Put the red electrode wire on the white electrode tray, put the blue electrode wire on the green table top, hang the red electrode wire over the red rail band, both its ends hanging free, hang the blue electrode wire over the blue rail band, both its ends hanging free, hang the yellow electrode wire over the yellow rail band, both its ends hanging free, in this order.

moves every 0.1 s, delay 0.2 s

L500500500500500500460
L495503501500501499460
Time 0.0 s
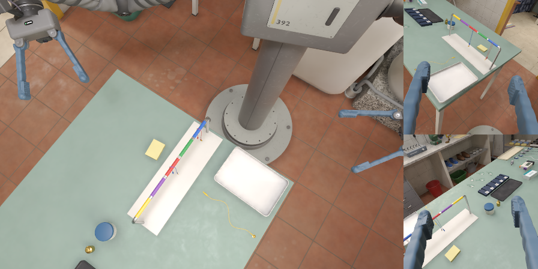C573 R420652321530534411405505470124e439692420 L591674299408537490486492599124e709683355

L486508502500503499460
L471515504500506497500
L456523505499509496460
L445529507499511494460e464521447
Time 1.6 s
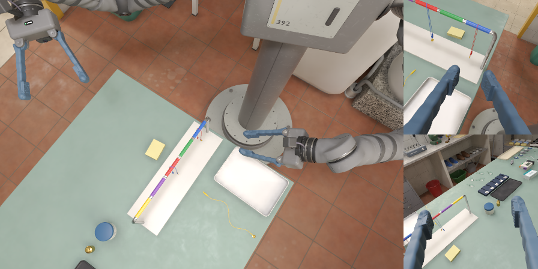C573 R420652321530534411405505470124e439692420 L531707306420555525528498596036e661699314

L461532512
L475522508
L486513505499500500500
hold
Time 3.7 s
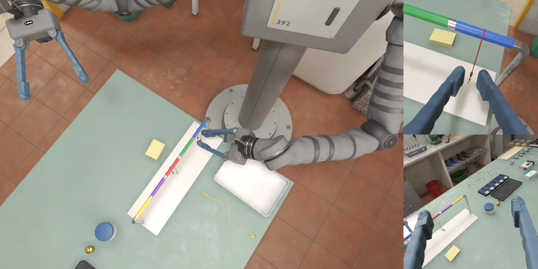C573 R420652321530534411405505470124e439692420 L503726315424557531537500593020e632707313

hold
hold
hold
L503499498
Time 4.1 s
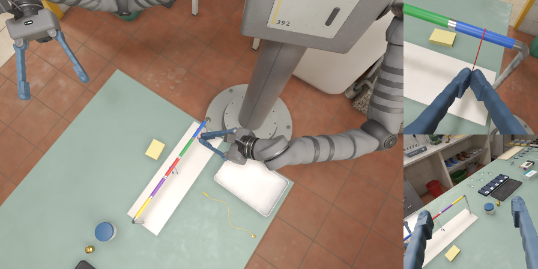C573 R420652321530534411405505470124e439692420 L503726315424557531537500593000e632707313

L506496496
L508487494
L508474494e505492492
L508457494e502485486
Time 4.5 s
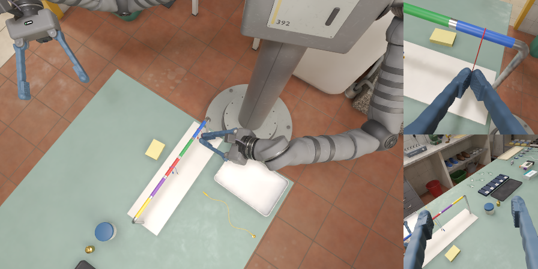C573 R420652321530534411405505470124e439692420 L503726315424557531537500593000e633706313

L507442495e499479480
L506432496e496472475
L504426497e491468473
L502424499e487465473
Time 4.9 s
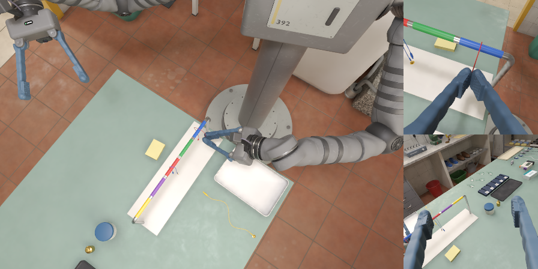C573 R420652321530534411405505470124e439692420 L506715313424557531537500593000e634703310

L500423501e484463474
L498423502e481460474
L498423502e480458476
L501423500500499500500e482456477
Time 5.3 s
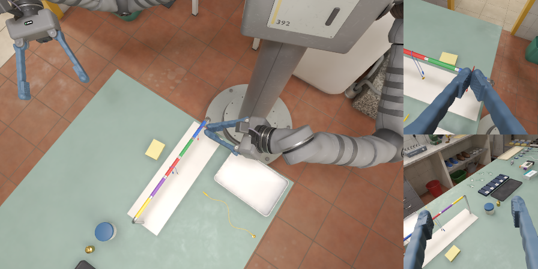C573 R420652321530534411405505470124e439692420 L507692312424557530537500593000e631692301

L506424498500498500500
L517429492500496500500
L527439488500494500500
L534464484500492500500
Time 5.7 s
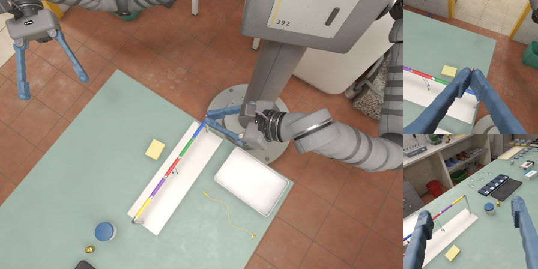C573 R420652321530534411405505470124e439692420 L507668312424557530536500593000e625679294

L538492484500490500500
L538523484500488500500e544522510
L538545484500488499500e549536518
L536561486500488499500e550544525
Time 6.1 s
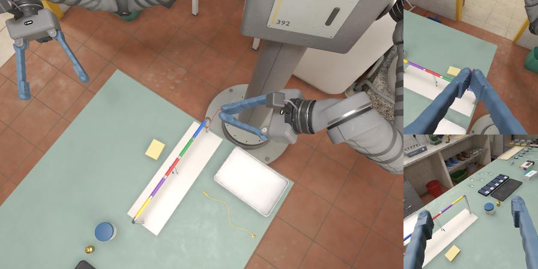C573 R420652321530534411405505470124e439692420 L516654308422558523529500596000e631670290

L532568489500488498500e549544530
L526571493500489498500e544542533
L520568496500490498500e537537533
L515556497500492498500e528529528
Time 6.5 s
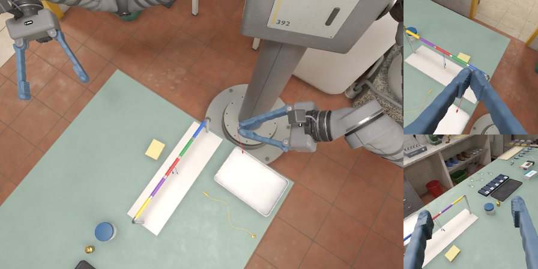C573 R420652321530534411405505470124e439692420 L528669303420558513516500599000e647682297

L511541498500494498500
L508524498
L506512499500497499500
hold
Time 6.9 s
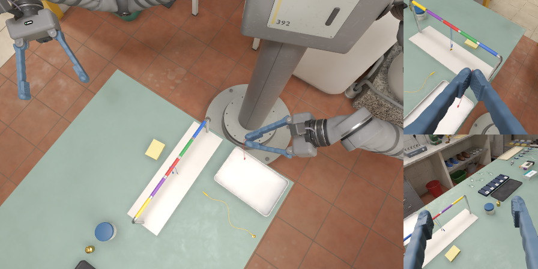C573 R420652321530534411405505470124e439692420 L533688302420559505506500600000e657693306

hold
hold
hold
hold
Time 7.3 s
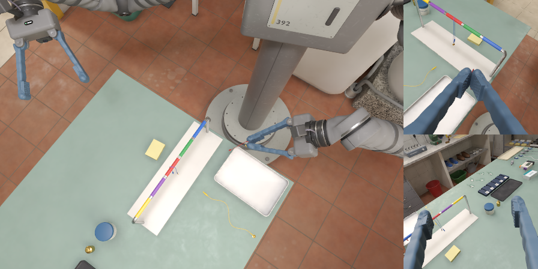C573 R420652321530534411405505470124e439692420 L535691302420560503503500600000e659694308

hold
hold
hold
hold
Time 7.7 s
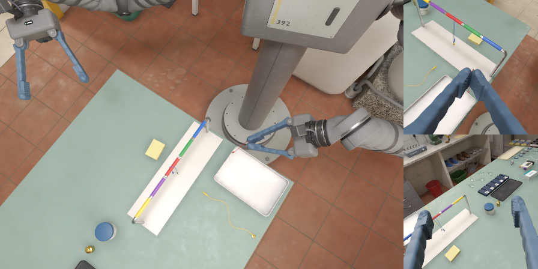C573 R420652321530534411405505470124e439692420 L535691302420560503503500600000e659694308

hold
hold
hold
hold
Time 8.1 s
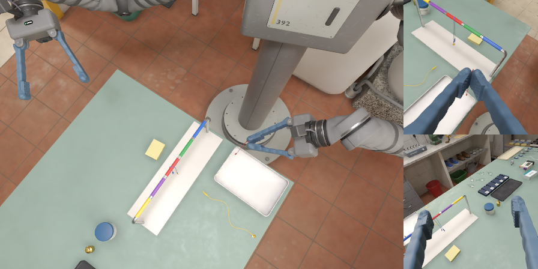C573 R420652321530534411405505470124e439692420 L535691302420560503503500600000e659694308

hold
hold
hold
hold
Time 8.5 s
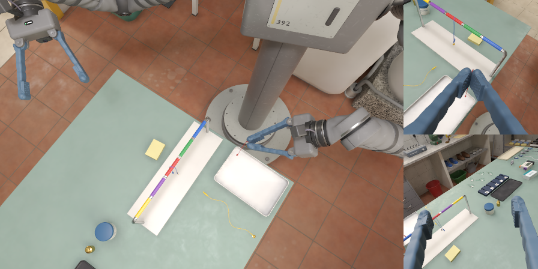C573 R420652321530534411405505470124e439692420 L535691302420560503503500600000e659694308

hold
hold
hold
hold
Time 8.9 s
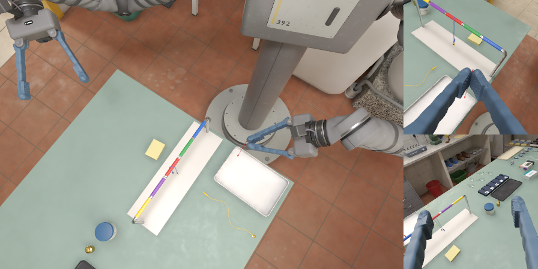C573 R420652321530534411405505470124e439692420 L535691302420560503503500600000e659694308

hold
hold
L500509501
L502518499
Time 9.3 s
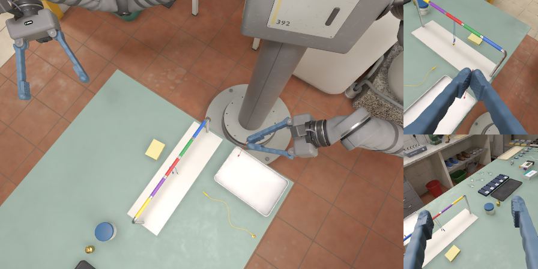C573 R420652321530534411405505470124e439692420 L535691302420560503503500600000e659694308

L510526490
L519528477
L527528466
L530528459
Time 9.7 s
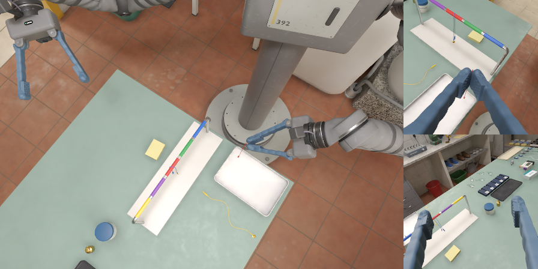C573 R420652321530534411405505470124e439692420 L535695301420560503503500600000e660696310

L531531458
L530536459
L528541462499500501500
L525544465
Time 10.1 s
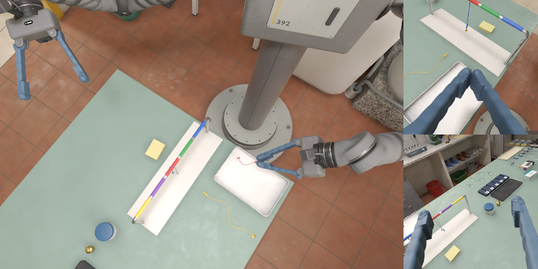C573 R420652321530534411405505470124e439692420 L544704290420560503503499600000e669696315

L523545469499499501500e509510516
L520545473
L516544478
L513541482
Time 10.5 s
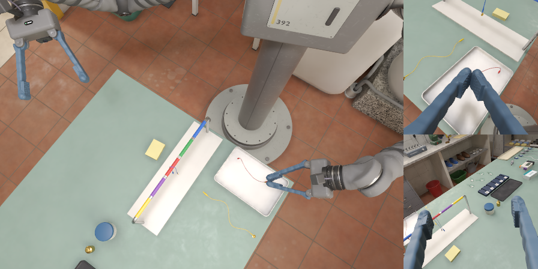C573 R420652321530534411405505470124e439692420 L552717279419559503504500600000e674697320

L510537486500500500500
L508531490
L505521494
hold
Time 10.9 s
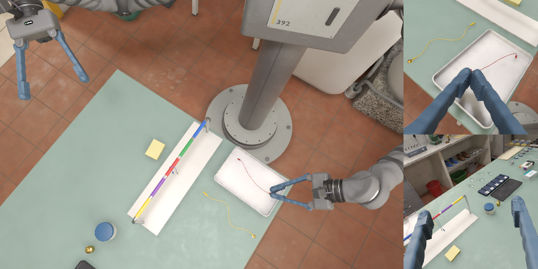C573 R420652321530534411405505470124e439692420 L557730272419559503503500600000e675700323

hold
hold
hold
hold
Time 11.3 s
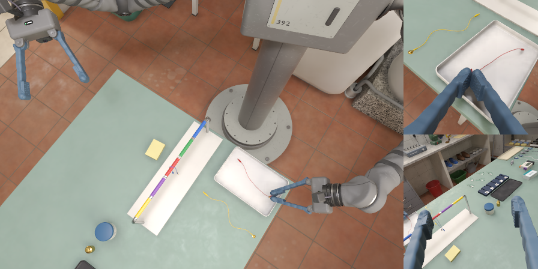C573 R420652321530534411405505470124e439692420 L558735271419559503503500600000e674701324

hold
hold
hold
L500500500500500500515
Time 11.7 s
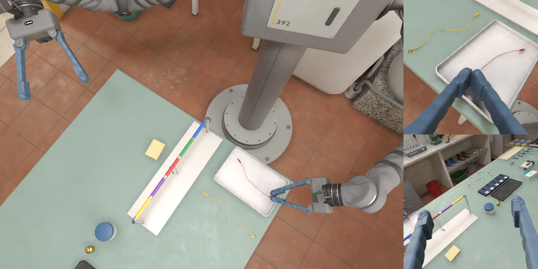C573 R420652321530534411405505470124e439692420 L558736271419559503503500600000e674701324

hold
hold
hold
L501497500
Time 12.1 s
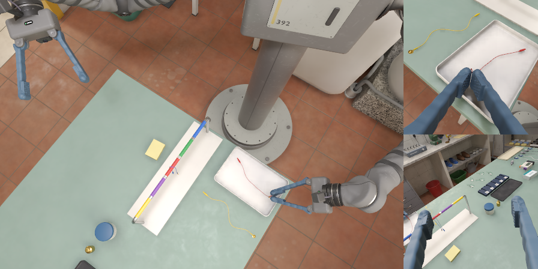C573 R420652321530534411405505470124e439692420 L558736271419559503503500600007e674701324

L502488500
L507476499500500500521
L514462499
L519456499
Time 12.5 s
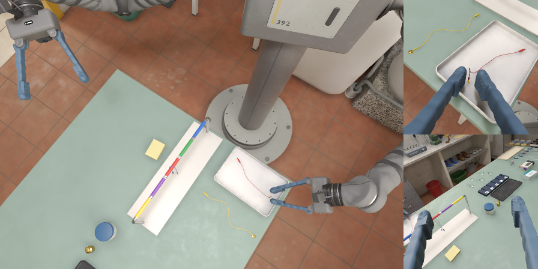C573 R420652321530534411405505470124e439692420 L558735271419559503503500600015e674701324

L520458499
L515469500
L509482500
L504491500
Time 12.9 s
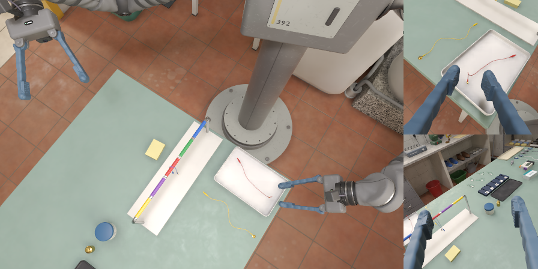C573 R420652321530534411405505470124e439692420 L563723271419559502503500600036e680695322

hold
hold
hold
R506508498501499500460
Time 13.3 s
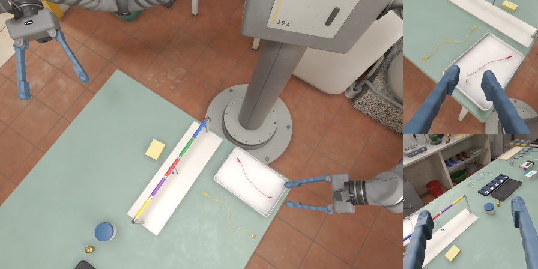C573 R420652321530534411405505470124e439692420 L566718271419559502503500600036e682693322

R514517496502497501460
R525531492504495502460
R534542489506493503460
R541550487507492503460
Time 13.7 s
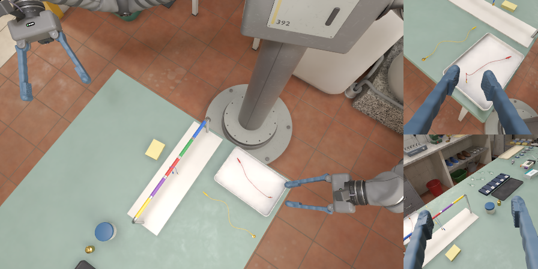C573 R421654321530535411405505469123e440693420 L566718271419559503503500600036e682693322

R545555486508491503460e516518506
R547557486508490504469e517518505
R547557486507490504500
R547557486507490505500
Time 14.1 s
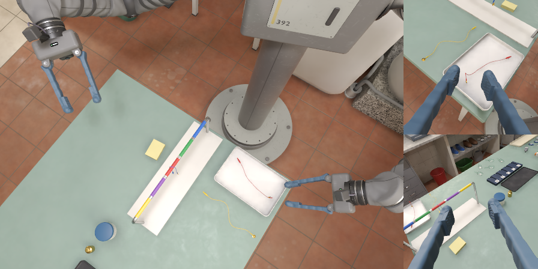C573 R433668317536542416407504462045e444697422 L566718271419559503503500600036e682693322

R547557486507490505500
R546558486507490505500
R546558485507491505500e511511499
R545557483506491505500e511513495
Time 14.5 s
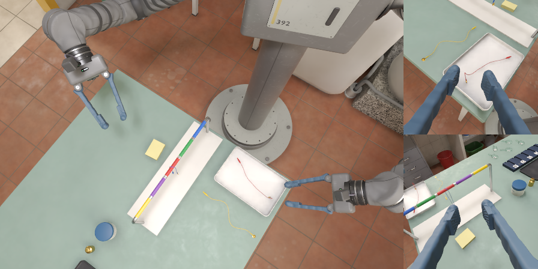C573 R447686312542550424412503453035e449702424 L566718271419559503503500600036e682693322

R544556480505492505500
R541554476504494504500
R537551473503495503500
R530542475
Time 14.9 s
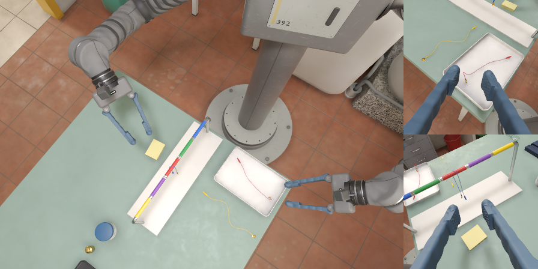C573 R462704307546557432417501445035e452706423 L566718271419559503503500600036e682693322

R521531479
R513519486500500501500
hold
hold
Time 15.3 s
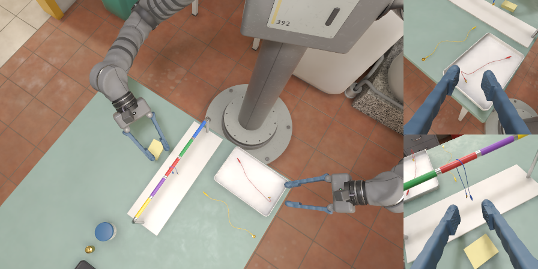C573 R472718299548560436419501441035e455710418 L566718271419559503503500600036e682693322

hold
hold
hold
hold
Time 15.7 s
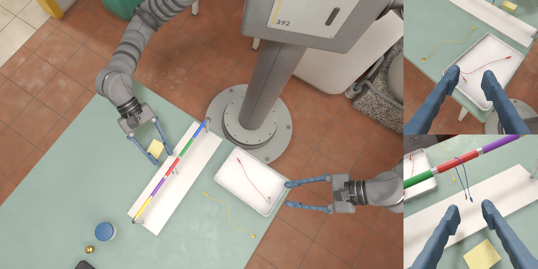C573 R474721297547560435419500441035e456711417 L566718271419559503503500600036e682693322

hold
hold
hold
hold
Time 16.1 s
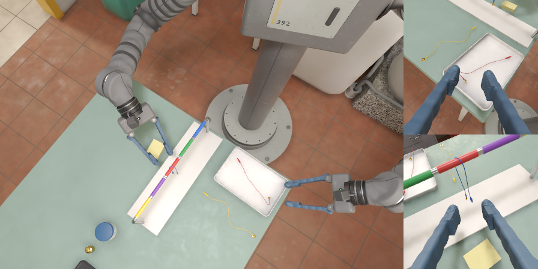C573 R474721297547560435419500441035e456711417 L566718271419559503503500600036e682693322

hold
hold
hold
hold
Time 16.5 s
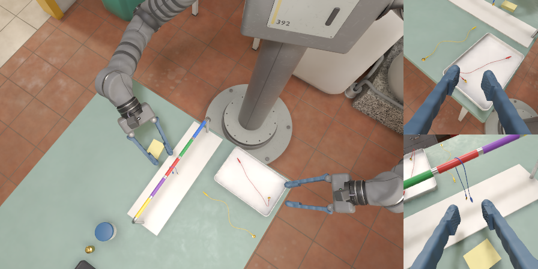C573 R474721297547560435419500441035e456711417 L566718271419559503503500600036e682693322

hold
hold
R503504494500500500484e504504494
R508507489e505506489
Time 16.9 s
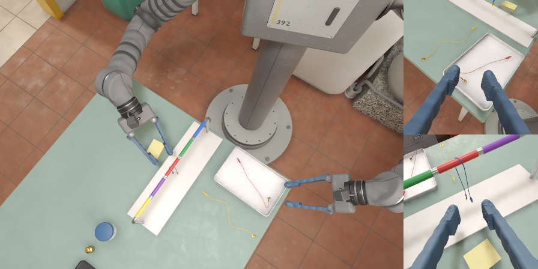C573 R474721297547560435419500441035e456711417 L566718271419559503503500600036e682693322

R512511482e507509484
R514512479e507508482
R514512479e507508482
R513511481e507507484
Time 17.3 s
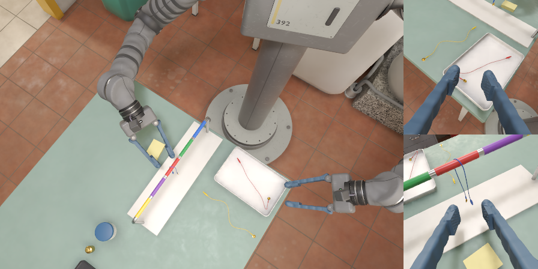C573 R475722295547560435419500441030e457712414 L566718271419559503503500600036e682693322

R509507487
hold
hold
R500500499500500500480
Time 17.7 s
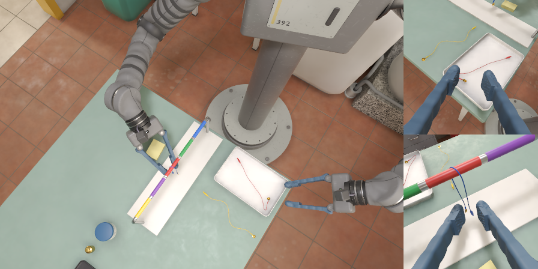C573 R480726289547560436419500441019e459715409 L566718271419559503503500600036e682693322

R500500500
hold
hold
hold
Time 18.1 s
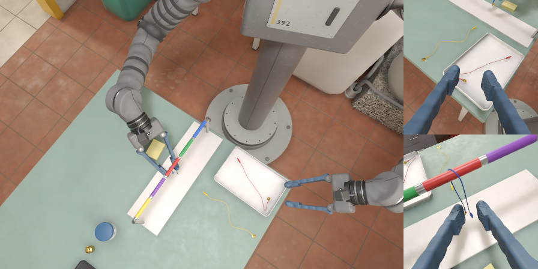C573 R480726288547560435419500441019e460715408 L566718271419559503503500600036e682693322

hold
hold
hold
hold
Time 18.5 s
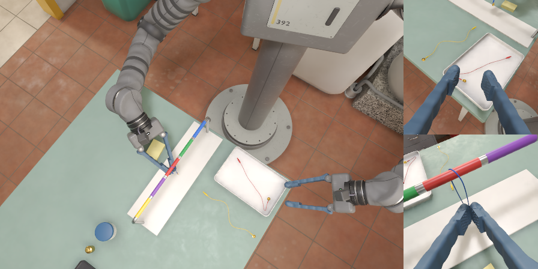C573 R480726288547560436419500441000e460715408 L566718271419559503503500600036e682693322

hold
hold
hold
hold
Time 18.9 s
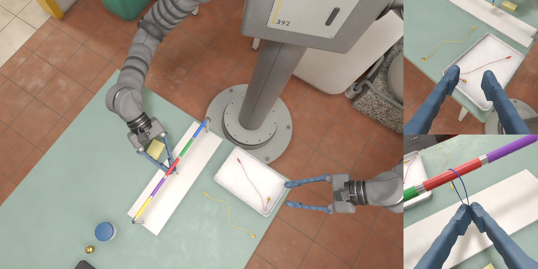C573 R480726288547560436419500441000e460715408 L566718271419559503503500600036e682693322

hold
hold
hold
hold
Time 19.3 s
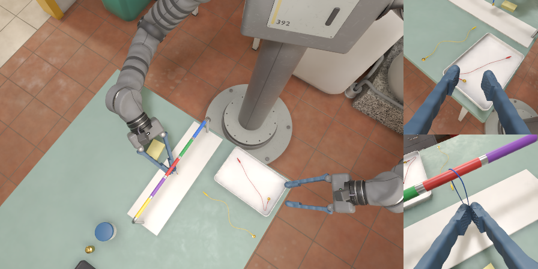C573 R480726288547560436419500441000e460715408 L566718271419559503503500600036e682693322

hold
hold
hold
hold
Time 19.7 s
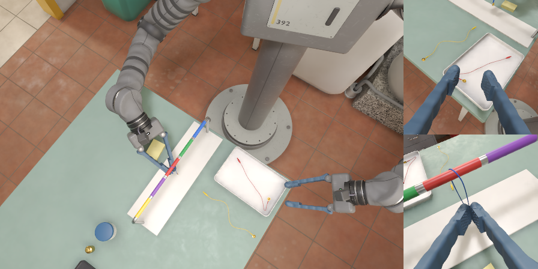C573 R480726288547560436419500441000e460715408 L566718271419559503503500600036e682693322

hold
hold
hold
hold
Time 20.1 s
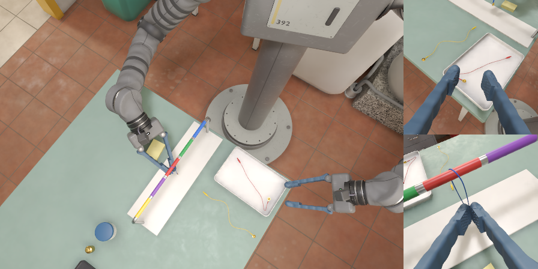C573 R480726288547560436419500441000e460715408 L566718271419559503503500600036e682693322

hold
hold
hold
hold
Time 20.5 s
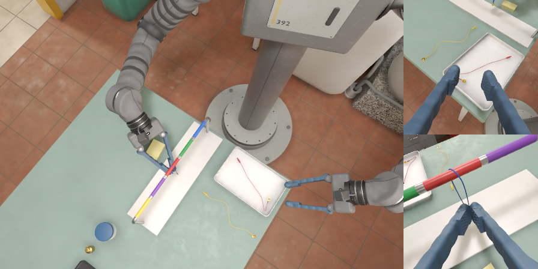C573 R480726288547560436419500441000e460715408 L566718271419559503503500600036e682693322

hold
hold
hold
hold
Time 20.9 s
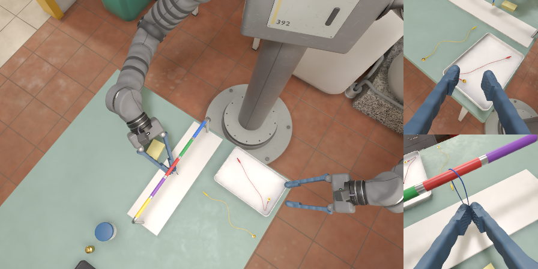C573 R480726288547560436419500441000e460715408 L566718271419559503503500600036e682693322

hold
hold
hold
hold
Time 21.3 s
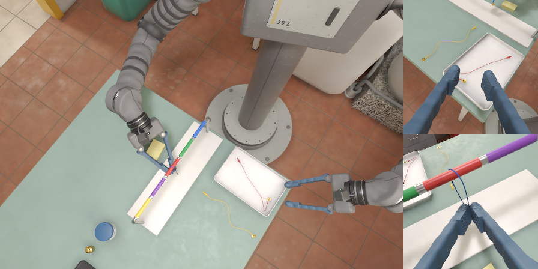C573 R480726288547560436419500441000e460715408 L566718271419559503503500600036e682693322

R497500502
R494498504
R492490505
R492480506
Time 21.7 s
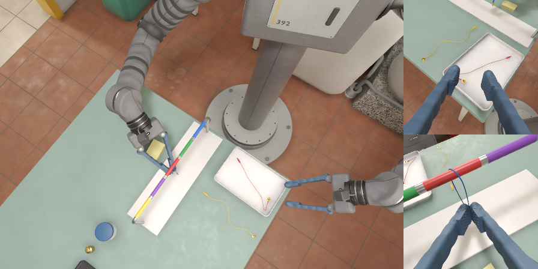C573 R480726288547560436419500441000e460715409 L566718271419559503503500600036e682693322

R493464505
R493451505e480485492
R494439504e476481486
R495434503e474478482
